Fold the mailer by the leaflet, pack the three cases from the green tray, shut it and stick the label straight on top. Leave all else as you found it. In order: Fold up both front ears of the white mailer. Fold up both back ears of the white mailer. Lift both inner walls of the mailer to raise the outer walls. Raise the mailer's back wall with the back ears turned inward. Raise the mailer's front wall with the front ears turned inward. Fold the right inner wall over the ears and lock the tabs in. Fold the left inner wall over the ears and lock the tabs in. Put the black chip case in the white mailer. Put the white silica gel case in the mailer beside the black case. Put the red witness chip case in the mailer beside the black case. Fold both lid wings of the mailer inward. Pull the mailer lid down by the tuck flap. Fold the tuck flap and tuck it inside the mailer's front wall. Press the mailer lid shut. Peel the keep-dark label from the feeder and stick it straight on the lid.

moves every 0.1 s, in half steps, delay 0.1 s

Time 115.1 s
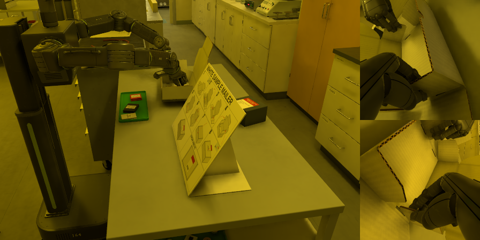C529 R501643575540591486506513599000t512533604i520542605m505543603r492534548l482535543e448576498 L487647629516599506466500594000t509465603i519459605m505454605r491464547l482464542e412579680

R476538495499502499500
R482530495t508540472m499484491r500501500
hold
hold
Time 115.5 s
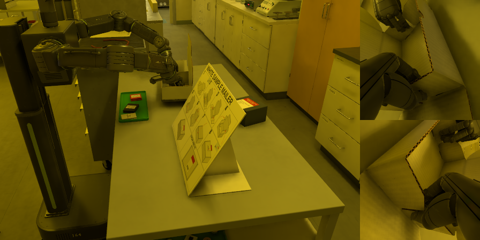C529 R498648574542590486506512599000t511533604i520542605m505543603r492535547l482535542e448577496 L487648629516599506466500594000t509465603i519460605m505454605r491464547l482464542e412579680

hold
L500506500500500508500
L501506501501500518500
L503506500501500527500e529506470
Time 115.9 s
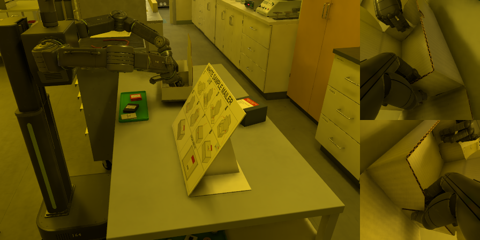C529 R498648574542590486506512599000t511533604i520542605m505543603r492536547l482535542e448577496 L487648629513599505466500594000t509465603i519459605m505454605r491464547l482464542e413579680

L503506500501500530500
L503504500501500530500m498524482
L503504500501500527500
R497510497 L503506500501498518500
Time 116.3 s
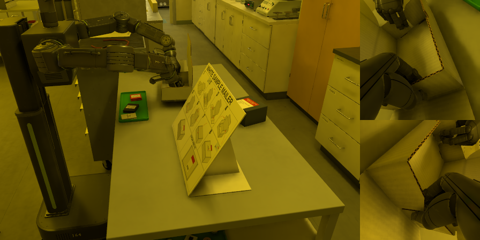C529 R498648574542590486506512599000t511533604i520542605m505543603r492536547l482535542e448577496 L487648629495600505466494594000t509465603i520459605m505454605r491464547l482464542e417580675

L501508501501498510500
Ri492477487m499485492
hold
hold
Rt504523489i496488494m500492496
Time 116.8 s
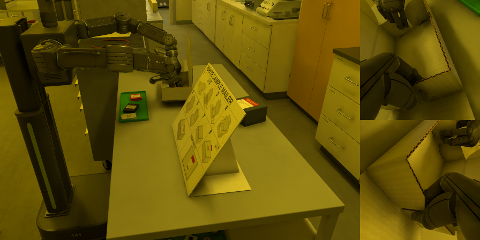C529 R498648574542590486506512599000t511533604i520542605m505544603r492536547l482535542e448578496 L487647629491599505467493594000t510465603i520459605m505454605r491464547l482464542e420581672

Rt500501500i500501500m500499500
Rt500499500m500501500
Rt501499500i499502500m499502500
Rt501498500i499502500m500502500
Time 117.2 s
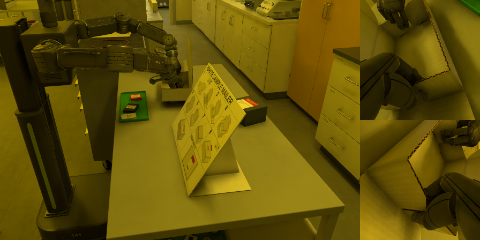C529 R498648574541590486506513599000t510531604i521543606m505544604r492536547l482535542e448578496 L487647629491599505467493594000t510465603i520459605m505454605r491464547l482464542e420581672

Rt501498500i500502500m500503500
Rt501492500i499512500m500510501r500500501l500499503 L499510501
Rt501490500i500515499m500514501r500499505l500499502
Rt501492500i499511499m500510501l501498505
